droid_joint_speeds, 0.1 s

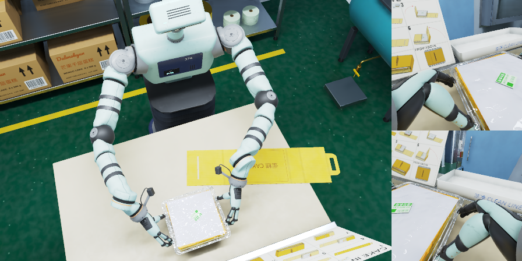R joints 74 43 -34 51 100 -65 37, 742 -208 67, -3 59 -81, 100 2 -3, 81, tips 11 -11 103, 17 89 104, 3 90 105. L joints 85 29 -56 59 74 -54 81, 730 -3 66, 4 -58 -81, -99 -10 3, 81, tips 12 10 103, 17 -89 104, 3 -90 105. Torso joints 165. Base. Camera 1159 -174 1335, -52 11 -84, 26 96 -3

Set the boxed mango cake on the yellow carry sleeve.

[-0.08, 0.05, -0.06, 0.28, -0.11, 0.05, 0.24, 0.00, 0.000, 0.000, 0.000, 0.000, 0.000, 0.000, 0.000, 0.000, 0.000, -0.07, 0.12, 0.02, 0.17, 0.00, -0.03, 0.04, 0.00, 0.000, 0.000, 0.000, 0.000, 0.000, 0.000, 0.000, 0.000, 0.000, 0.000, 0.000, 0.000, 0.00]
